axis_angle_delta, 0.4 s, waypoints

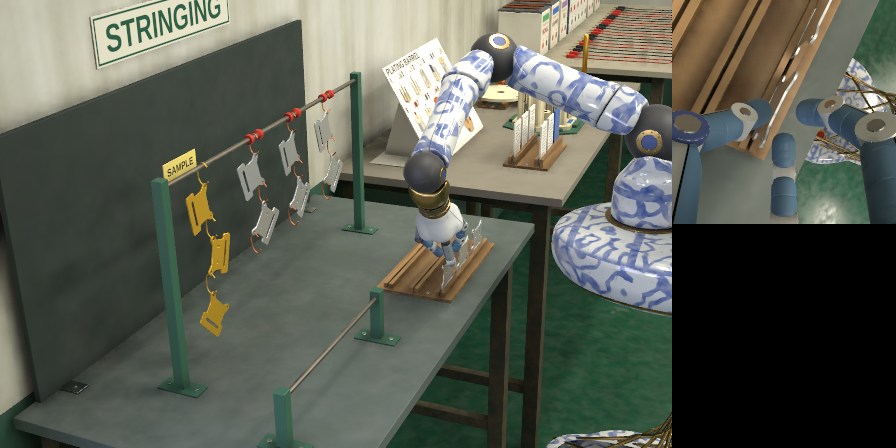R 412 158 90, 0 -54 -84, -100 -1 0, 21, tips 0 -19 146, 16 9 146, -16 9 147. Base. Camera -129 1777 855, 40 -83 -38, -91 -42 -4

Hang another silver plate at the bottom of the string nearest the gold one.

position: 0.2 0.4 -3.3; rotation: -0.09 0.05 -0.99 0.5; gripper: 1.7; thumb: 0.0 0.2 -0.1; index: -0.2 -0.2 -0.1; middle: 0.3 -0.1 -0.1
base: 0.0 0.0 0.0
